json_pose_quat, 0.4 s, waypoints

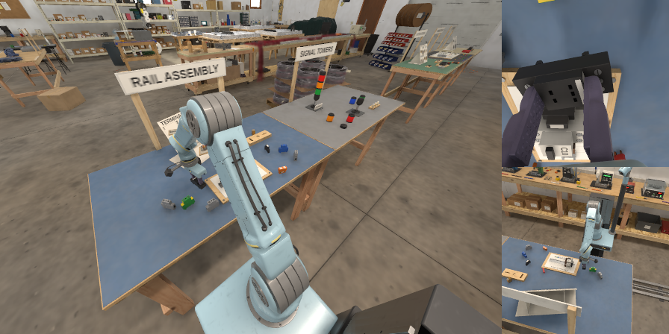R 582 0 971, 0 0 -100, 97 22 0, 35. Base. Camera 5 133 1522, 58 -46 -67, -62 -78 0
{"arm": {"position": [0.582, 0.000, 0.971], "rotation": [0.002, -0.624, -0.782, -0.001], "gripper": 0.035}, "base": [0.000, 0.000, 0.000]}

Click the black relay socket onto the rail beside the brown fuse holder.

{"arm": {"position": [0.572, -0.034, 1.000], "rotation": [0.002, -0.408, -0.913, -0.001], "gripper": 0.000}}
